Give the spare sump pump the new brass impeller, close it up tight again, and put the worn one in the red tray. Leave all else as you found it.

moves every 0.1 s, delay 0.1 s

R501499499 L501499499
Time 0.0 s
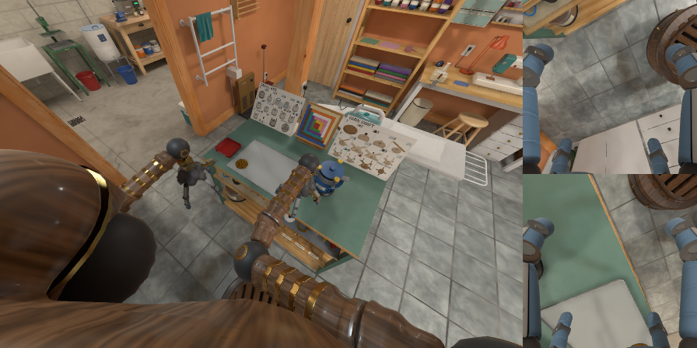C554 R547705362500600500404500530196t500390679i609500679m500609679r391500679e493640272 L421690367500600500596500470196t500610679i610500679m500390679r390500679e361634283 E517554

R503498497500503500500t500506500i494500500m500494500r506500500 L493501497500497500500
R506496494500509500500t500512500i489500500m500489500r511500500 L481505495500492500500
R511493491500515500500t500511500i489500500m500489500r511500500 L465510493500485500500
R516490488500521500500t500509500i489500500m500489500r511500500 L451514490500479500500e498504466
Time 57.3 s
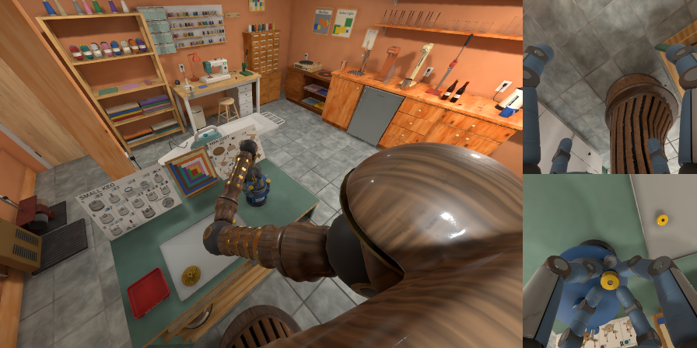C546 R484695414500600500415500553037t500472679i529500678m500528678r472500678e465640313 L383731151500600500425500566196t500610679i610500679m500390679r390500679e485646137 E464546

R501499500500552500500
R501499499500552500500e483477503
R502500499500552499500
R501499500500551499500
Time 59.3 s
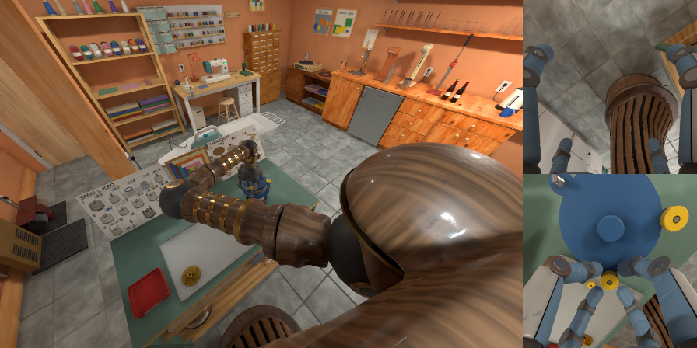C546 R485695414500600500533500406038t500472679i529500678m500529679r472500679e444598322 L383731151500600500424500566196t500610679i610500679m500390679r390500679e486646137 E464546

R501500500500548499500t500511500i490500500m500489500r510500500
R501499500500542500500t500508500i491500500m500492499r508500500
R502499499500523500500t500505498i492500497m500491496r508500497
Rt500510493i485500491m500484490r515500491
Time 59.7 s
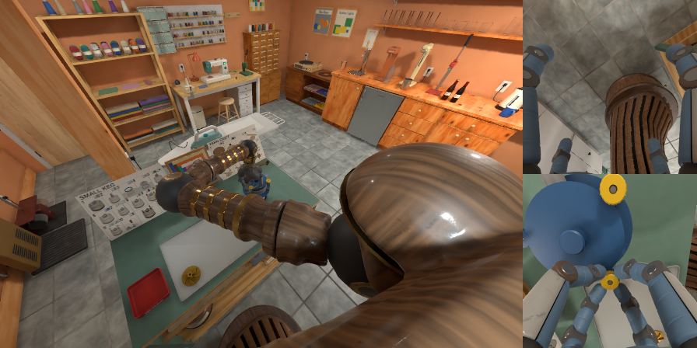C546 R485695414500600500470500405023t500479679i522500679m500522679r479500679e444593324 L383731151500600500424500566196t500610679i610500679m500390679r390500679e486646137 E464546

Rt500516490i477501485m500476485r523500485
Rt500516490
R502498500500494500500t500513492i481501488m500480488r519500488
R502498500500476500500t500511494i484501491m500483491r516500491e500503498
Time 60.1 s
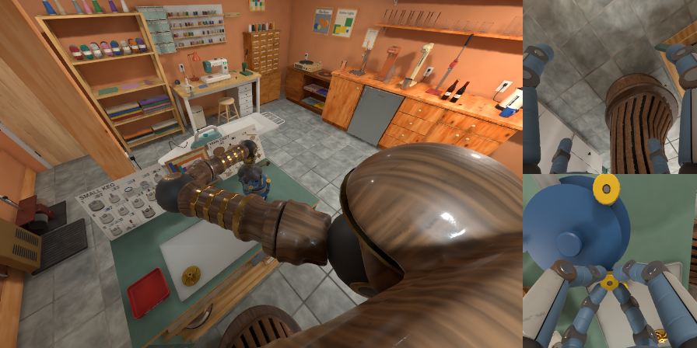C546 R485695413500600500469500405020t500480677i520500677m500520678r480500677e444593323 L383731151500600500424500566196t500610679i610500679m500390679r390500679e486646137 E464546

R501497500500460500500t500510495i486500492m500484491r515500492
R501498500500453500500t500509495i487500493m500486492r514500492
R502498500500452501500i488500493r513500493
R502498500500452501500t500508495m500487493r512500493e502511497
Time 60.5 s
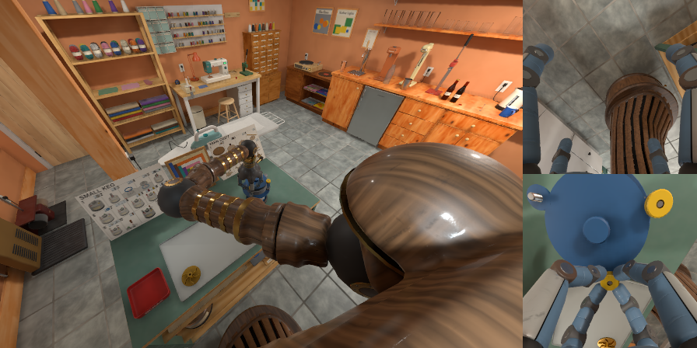C546 R485695413501600500528500404021t500480678i520500677m500520678r480500677e444597322 L383731151500600500424500566196t500610679i610500679m500390679r390500679e486646137 E464546

R501498500500453500500i489500494
R501498500500453500500m501488493
R501498500500452501500t500508496i490499494e503513495
R501498500500452501500
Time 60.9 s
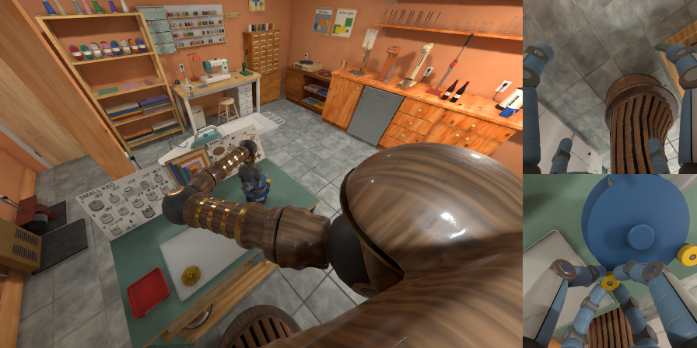C546 R485695414501600500585499447021t500480677i520500677m499520678r480500677e445603320 L383731151500600500424500566196t500610679i610500679m500390679r390500679e486646137 E464546

R502498500500452501500
R502498500500451501500m501488494r511500494e505515496
R501498500500450500500
R501498500500450500500
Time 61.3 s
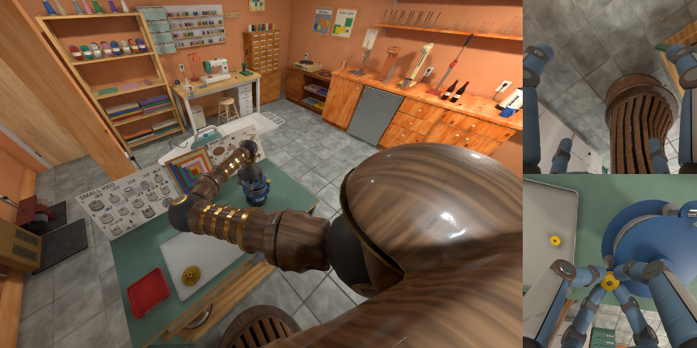C546 R485695414500600500598500519021t500479678i521500677m500520678r480500677e447610318 L383731151500600500424500566196t500610679i610500679m500390679r390500679e486646137 E464546

R501498500500450501500e507516497
R501498500500451501500
R501498499500451501500i490499495
R501498499500450500500e510519497
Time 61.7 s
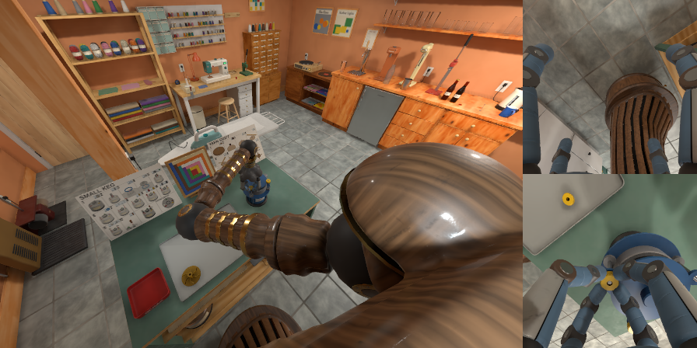C546 R485695414500600500558500581021t500479678i520500677m500520678r480500677e450618316 L383731151500600500424500566196t500610679i610500679m500390679r390500679e485646137 E464546

R501498500500450500500
R501498500500450501500
R501498499500450501500e512518499
R501498499500450500500
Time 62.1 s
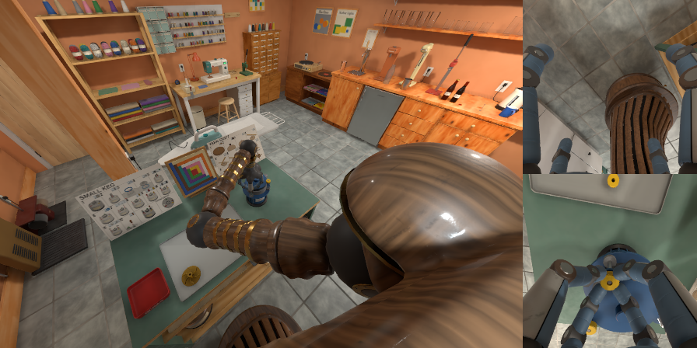C546 R484695414500600500485500599021t500479678i521499677m500520678r480500677e455628314 L383731151500600500424500566196t500610679i610500679m500390679r390500679e485646137 E464546

R501498499500449500500
R501498499500448500500e517520500
R502498499500448501500
R502498499500448501500e518519501
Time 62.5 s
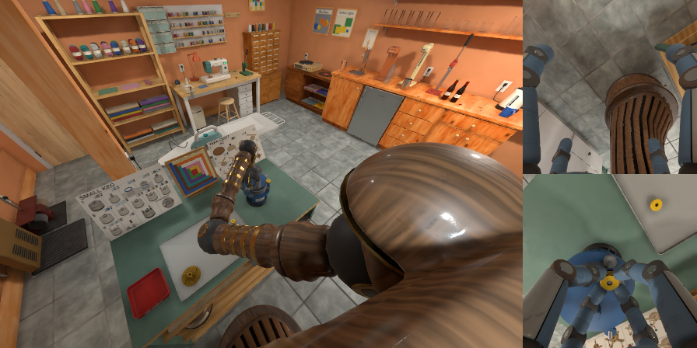C546 R484695413501600500420501560021t500479678i521499677m500520678r480500677e462637312 L383731151500600500424500566196t500610679i610500679m500390679r390500679e485646137 E464546

R502498499500448500500
R502498500500447500500e520518502
R502498500500446500500t500507497i491499496m500490495r510500495
R502498499500446500500t500503498i496500498m500495498r505500498e522516503
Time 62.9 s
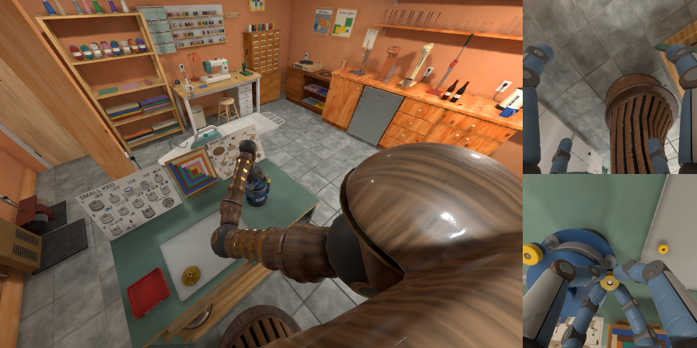C546 R484695414501600500401501483021t500479678i521499677m500520678r480500677e471646312 L383731151500600500424500566196t500610679i610500679m500390679r390500679e485646137 E464546

R502498499500447501500t500499500i500500499m499500500r499500500
R502498500500479501500i501500500m500501500
R502498500500523500500t500499500i502500500m500502500r498500500e488491501
R501499500500549500500t500498500i503500500m501502499r498500499
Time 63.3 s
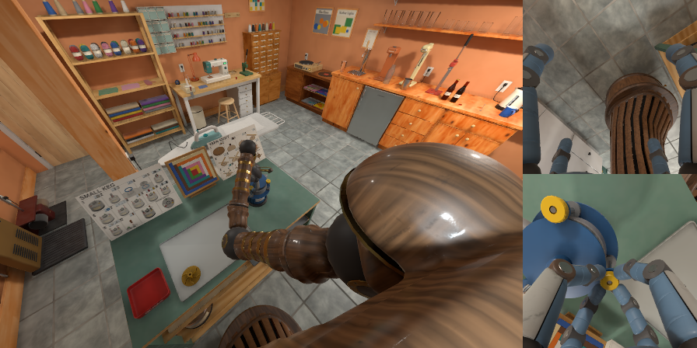C546 R484695414501600500420501441025t500478678i522499677m500522679r478500678e479652313 L383731151500600500424500566196t500610679i610500679m500390679r390500679e485646137 E464546

R500499499500555500500t500496500i504500500m500503499r497500499e475481499
R501499500500554500500t500496500r497500500
R501499500500553500500m500503500e478479500
R502500500500553500500i502500501m500503501r498500501
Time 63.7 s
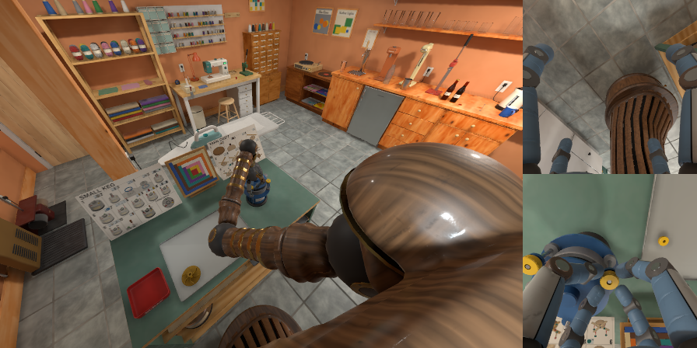C546 R485695414500600500402500518032t500474678i525499677m500525678r475500677e469644313 L383731151500600500425500566196t500610679i610500679m500390679r390500679e485646137 E464546

R501499500500552500500t500498501i502500501r498500501e480478501
R501499500500552499500m500502501r498500501
R501499499500552499500i502501501r498500501e482477502
R502500499500552500500
